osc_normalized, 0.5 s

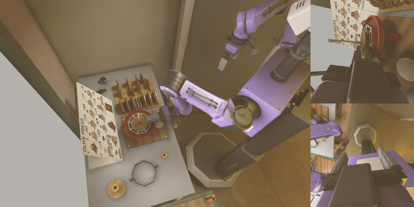R 259 40 432, 0 0 -100, 0 -100 0, 94. L 421 399 111, 49 84 -22, -11 -19 -98, 12. Base. Camera 69 732 1085, 35 -38 -86, -71 -70 2

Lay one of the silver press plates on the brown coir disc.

[0.000, 0.000, 0.000, 0.000, 0.000, 0.000, -1.00, -0.033, -0.057, 0.170, 0.000, 0.000, 0.000, 0.74, 0.000, 0.000, 0.000]
